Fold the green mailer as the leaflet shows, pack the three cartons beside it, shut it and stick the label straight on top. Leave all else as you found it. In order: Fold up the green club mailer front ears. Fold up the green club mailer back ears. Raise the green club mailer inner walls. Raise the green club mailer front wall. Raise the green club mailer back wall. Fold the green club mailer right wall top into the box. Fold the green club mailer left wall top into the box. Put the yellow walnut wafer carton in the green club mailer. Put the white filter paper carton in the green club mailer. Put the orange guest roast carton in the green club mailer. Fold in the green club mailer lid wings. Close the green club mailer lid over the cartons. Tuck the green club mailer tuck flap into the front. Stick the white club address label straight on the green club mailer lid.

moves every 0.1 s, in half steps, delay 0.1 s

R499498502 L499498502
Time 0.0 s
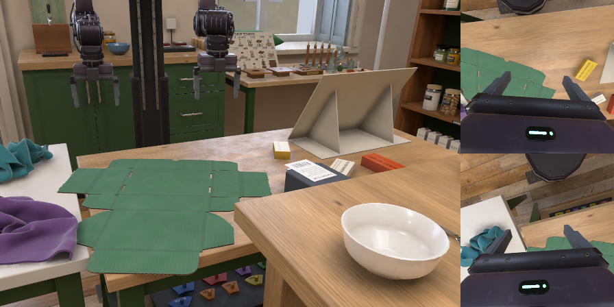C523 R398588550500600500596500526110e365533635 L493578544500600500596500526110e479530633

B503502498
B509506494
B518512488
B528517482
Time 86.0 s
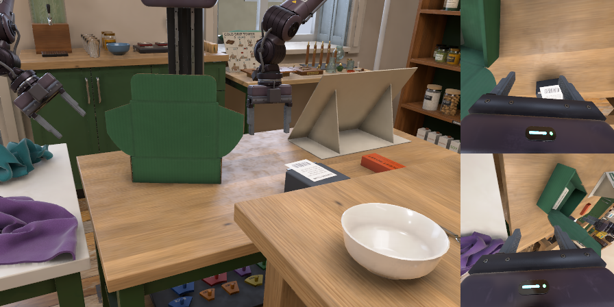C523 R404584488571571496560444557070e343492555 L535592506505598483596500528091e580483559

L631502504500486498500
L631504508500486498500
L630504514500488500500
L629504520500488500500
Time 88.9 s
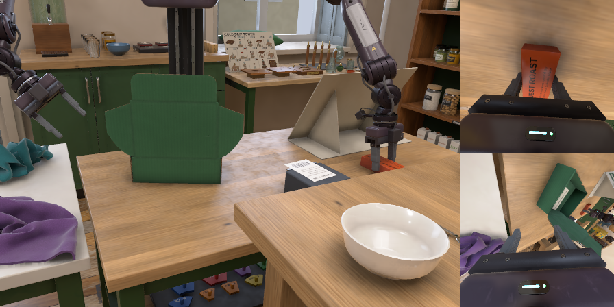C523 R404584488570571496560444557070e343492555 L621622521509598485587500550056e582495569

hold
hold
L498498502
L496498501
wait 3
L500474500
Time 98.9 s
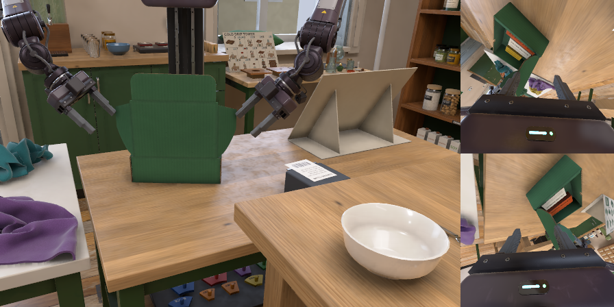C523 R424582491570571494540467586070e344494553 L512582494430571491544533417070e580482557

R555484520451450503500e507490483 L444484516450550495500e493486484
R555484520451450503485 L446484519452550493485
R553484524455454502500 L447484521454546494500
R548488527459462503475 L449488523460538497475
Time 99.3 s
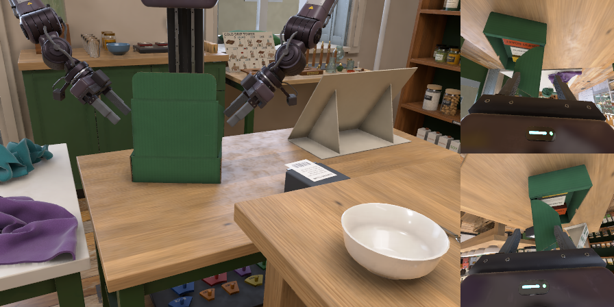C523 R436579494571571495503504600070e345492550 L501579497430571491509497400070e579479555

R535494521467474502500 L462494519468526498500
R522500514473484501500 L477500514472516499500
R509510528465492500500 L489510528464508497500
R502520547452498497500 L494520546453502500500
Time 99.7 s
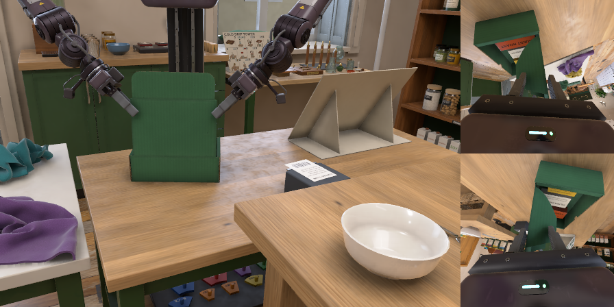C523 R443578498571570490484529594045e346492550 L494579500430570486490471405046e579479555

R498528555443502498500 L496526554445498500500
R498532555443502498500 L498530553443498500500e513546549
R498538546443502498500 L500536545443498500500e503558539
R497544536448494497514 L501542537447506500514
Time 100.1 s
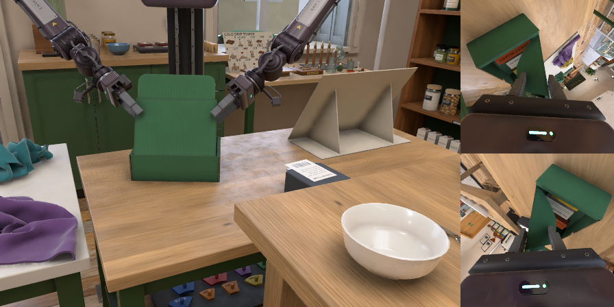C523 R443585510572559463485565574045e340496562 L493585511430559459489435425046e583485566

R495546530469458494500e517518487 L505546529466542506500
R489548526487420494500e529496444 L509550526489580506500e473518456
R487548518500402500500 L513550519500598498500e457510425
R483548513502404509500 L516548515502596490500e438510405
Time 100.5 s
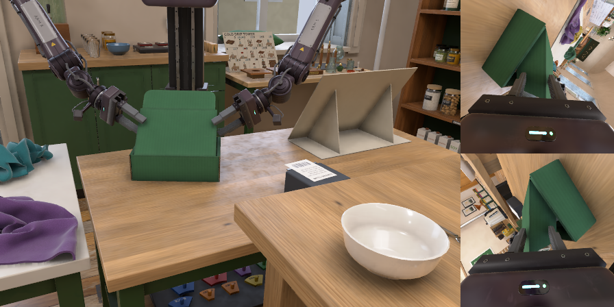C523 R441595516586549485463580548054e343500559 L494595518415549480466421450050e580493564

R484540507488434512500 L512542510490566488500e448510431
R488546508474466509500 L508542510476534489500e472516473
R496540511466486506500 L506538511467514492500
R497532508467496502500 L502532509466504496500
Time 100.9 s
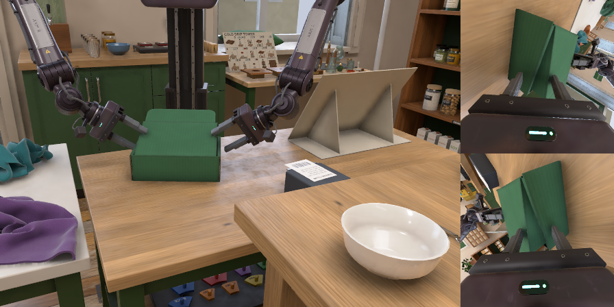C523 R439605517582555515443580517060e355499544 L496605519417555510444420479060e570496551

R497518504480500500500 L501518504480500498500
R498504500498500502500 L500502500498500500500
R499472496530500501500 L499472496531500500500
R499442494559500501500 L499442494559500501500
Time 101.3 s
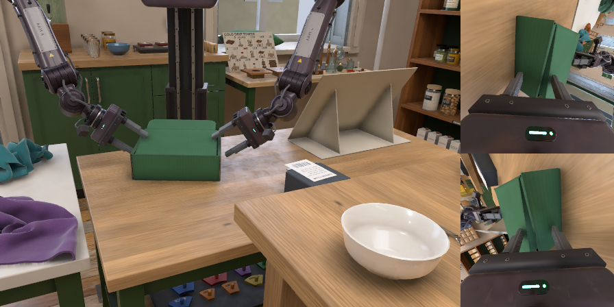C523 R439607518581557511442581511060e355501545 L496607520418557507443419486060e571498552

R501426486575500502500 L501426486575500502500
R497426481575500502500 L504426480575500502500
R472446487548500503500 L527446487547500500500
R453468504517502497486 L549474499514500501480
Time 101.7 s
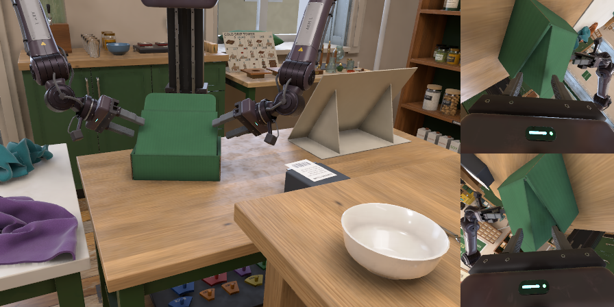C523 R438593514581545537441565549059e360497538 L497593516417545533444435448060e566494545

R471464537496522475500 L535506506479498506500
R500450567488542455500 L505528505453498512500
R509446573487550451500 L493536505447496511500
R510446565487548451500 L494534501450494509500
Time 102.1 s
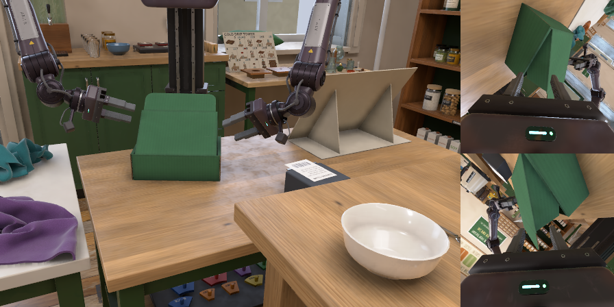C523 R434584523595526518468576557046e347498552 L503596517414546523449423461050e570493548

R508458546489538461500 L496538499449494511500
R505480519493520480500 L497544495445494512500
R504494503 L498538498452494509500
R502498500500502498500 L498516500475496506500
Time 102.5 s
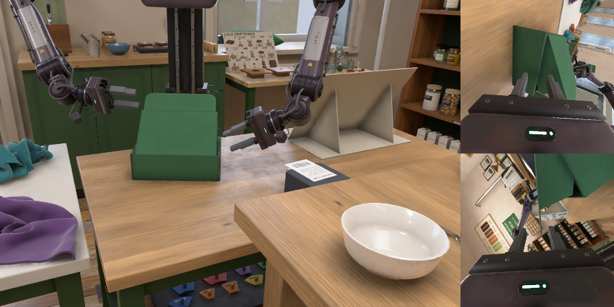C523 R435577531600506496498583555045e339502571 L502604517410544501456410493040e572501556

hold
hold
L499500504
hold
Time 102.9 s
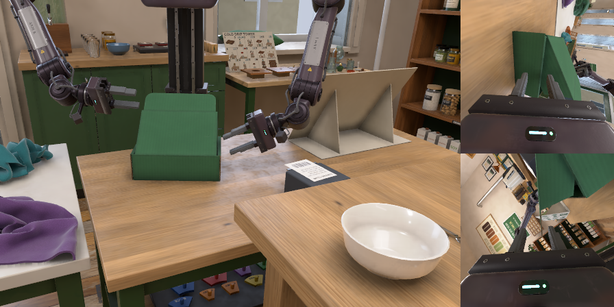C523 R435577531600505495498583556045e339503571 L502605516410543497457410499040e572503558

hold
L500498502
hold
hold
hold
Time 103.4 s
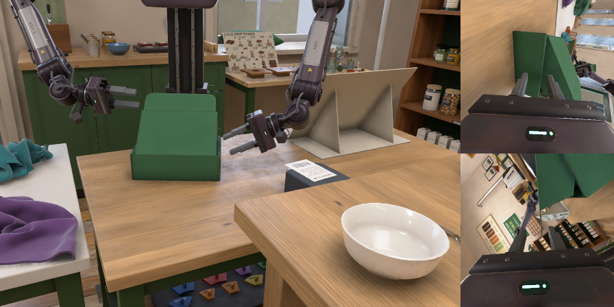C523 R435577531600505495498583556045e339503571 L502606516410543497458409498040e572503558

R523500520498500500485e505502493 L489508516500502500500
R544502535 L479518527
R546502525 L484522521
R537500511 L497520508498500502500
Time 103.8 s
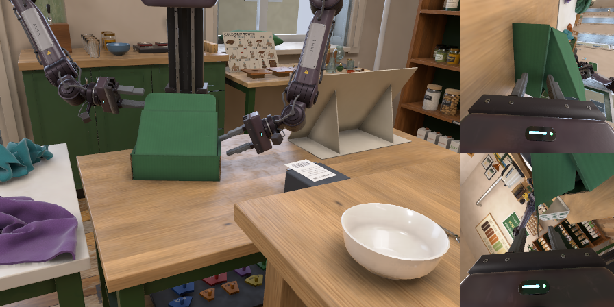C523 R441578536600505495499583555045e340503570 L499608520409542498458409499040e571505558

R524500500500500500460 L500518502
R512500500500500500470 L498516502
R504500501 L502516502
hold
